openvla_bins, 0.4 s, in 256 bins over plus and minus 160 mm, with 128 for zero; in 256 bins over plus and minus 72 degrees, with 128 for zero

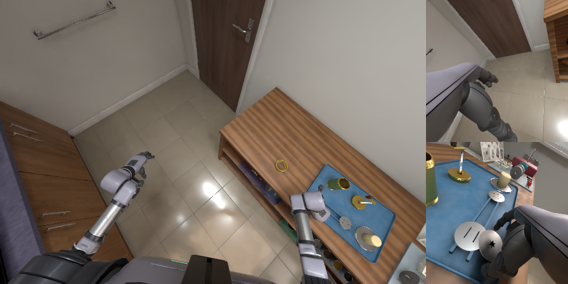R 559 360 791, 13 23 96, 71 65 -26, 48, tips 15 4 124, 24 88 125, 5 44 74, -11 40 66, -27 38 60. L -354 133 775, 0 36 93, -16 92 -36, 96, tips 15 12 123, 26 -105 124, 5 -106 125, -16 -106 122, -40 -102 103. Base. Camera 887, 0 -36 -93

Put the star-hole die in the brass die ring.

129 128 129 128 128 127 106 128 133 128 128 123 128 128 128 128 128 128 128 128 128 128 128 128 128 128 128 128 255 128 128 128 128 128 128 128 128 128 128 128 128 128 128 128 128 128 128
